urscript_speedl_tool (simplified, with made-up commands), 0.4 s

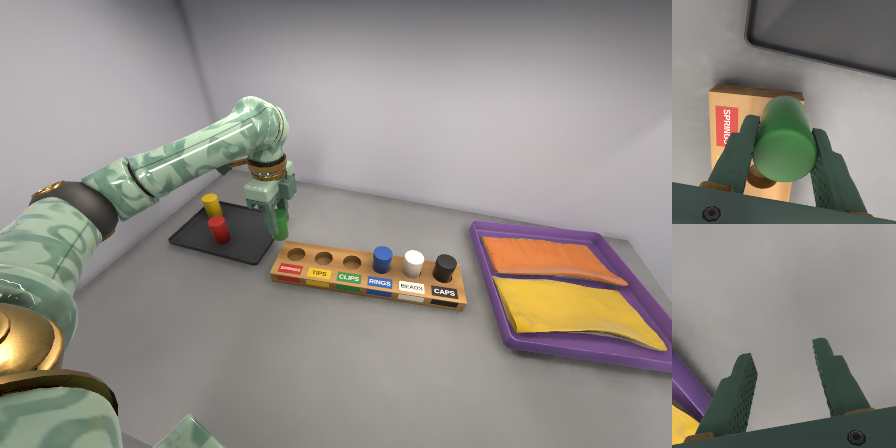R 402 380 53, 1 100 0, -39 0 -92, 45. L -123 380 437, 0 100 0, 30 0 95, 38. Base. Head 32 41. Camera 1288, 0 66 75, 100 0 0

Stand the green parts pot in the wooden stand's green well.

right: speedl(in_tool([0.000, 0.000, 0.000, 0.00, 0.00, 0.00]), a=5)
right: rq_move(152)
left: speedl(in_tool([-0.187, 0.004, 0.006, 0.00, 0.01, 0.00]), a=5)
left: rq_move(173)
set_base([0.000, 0.000, 0.000])
set_head([0.00, 0.00])
